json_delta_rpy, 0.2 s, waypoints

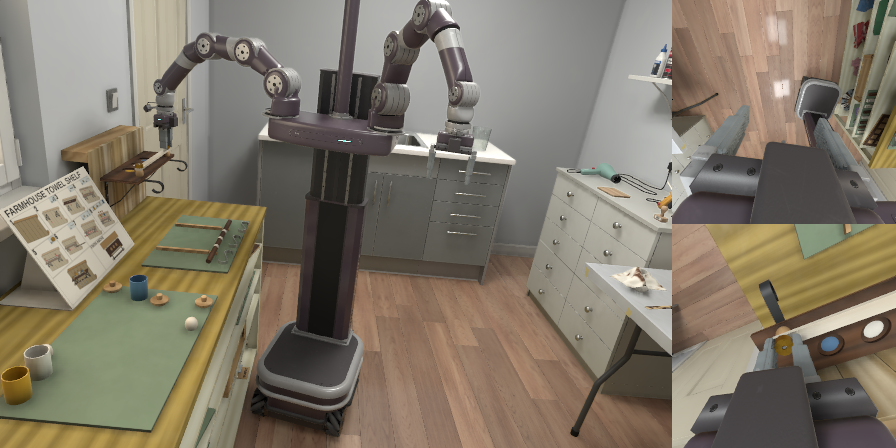R -10 -692 262, 0 0 -100, 100 4 0, 25. L 338 414 405, 0 0 -100, 0 -100 0, 94. Base. Camera 1672 399 739, -91 -20 -37, -25 96 10

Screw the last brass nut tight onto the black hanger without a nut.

{"right": {"position": {"x": 0.1, "y": 1.1, "z": -1.7}, "rotation": {"roll": 0.1, "pitch": 0.4, "yaw": 0.3}, "grip": 0.38}, "left": {"position": {"x": -0.3, "y": 0.3, "z": 0.0}, "rotation": {"roll": -0.1, "pitch": 0.0, "yaw": 0.0}}, "base": {"forward": 0.1, "left": -0.1, "turn_left": 0.0}}
